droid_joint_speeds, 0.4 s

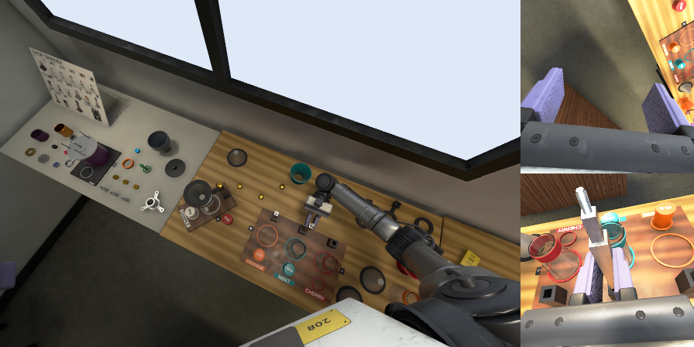R joints 1 31 -26 77 89 -107 57, 239 -236 158, -67 65 -34, 70 72 0, 15. L joints 9 90 11 133 104 -105 45, 313 410 622, 0 0 -100, 0 -100 0, 94. Torso joints 640. Base. Head -20 69. Camera 212 -19 963, 34 -12 -93, -34 -94 0

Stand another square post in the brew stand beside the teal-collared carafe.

[0.10, 0.03, -0.22, -0.20, 0.07, 0.14, -0.14, 0.99, 0.00, 0.00, 0.00, 0.00, 0.00, -0.01, 0.00, 0.00, -0.001, 0.000, 0.000, 0.000, 0.00, 0.00]
